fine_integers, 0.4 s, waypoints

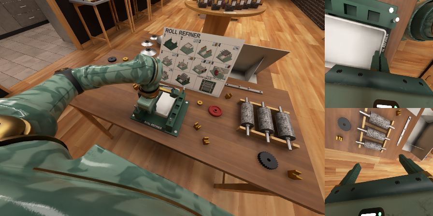R 524 -378 1146, 33 0 -94, 79 54 28, 110. L 373 170 923, 1 -1 -100, -100 1 -1, 2. Base. Camera 150 29 1319, 53 23 -82, 40 -92 0
52428,-37784,114613,13602,24906,2378,11000,37342,17021,92308,22137,-22282,235,228,0,0,0

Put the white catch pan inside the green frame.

52412,-37763,114627,13600,24905,2378,11000,37403,16818,91620,22255,-22206,101,0,3,2,-1
